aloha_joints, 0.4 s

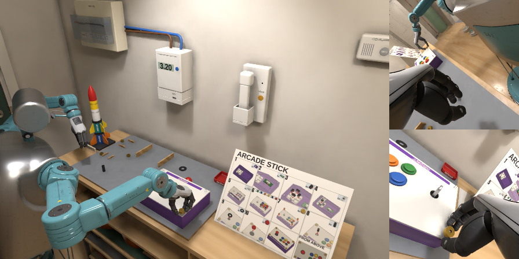R joints 84 125 -68 117 93 -53 16, 360 -576 95, -1 0 -100, 95 -31 -1, 23, tips 16 28 124, 23 65 125, 7 66 125. L joints 115 46 -76 123 119 -68 -21, 387 76 143, 0 0 -100, 18 98 0, 15, tips 15 -32 124, 24 -62 125, 6 -61 125. Torso joints 152. Base. Camera -238 -1089 842, 71 53 -46, 59 -80 -1
[2.005, 0.797, -1.333, 2.154, 2.076, -1.189, -0.367, 0.15, 0.015, -0.032, 0.124, 0.024, -0.062, 0.125, 0.006, -0.061, 0.125, 1.472, 2.182, -1.179, 2.046, 1.628, -0.920, 0.279, 0.24, 0.016, 0.028, 0.124, 0.023, 0.065, 0.125, 0.007, 0.066, 0.125, 0.152, 0.000, 0.000, 0.000]

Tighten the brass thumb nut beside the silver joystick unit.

[2.003, 0.797, -1.335, 2.154, 2.074, -1.188, -0.368, 0.15, 0.015, -0.032, 0.124, 0.024, -0.061, 0.126, 0.006, -0.061, 0.125, 1.697, 1.995, -1.286, 1.673, 2.111, -1.259, -0.828, 0.25, 0.015, 0.027, 0.124, 0.023, 0.066, 0.125, 0.007, 0.066, 0.125, 0.152, 0.000, 0.000, 0.000]
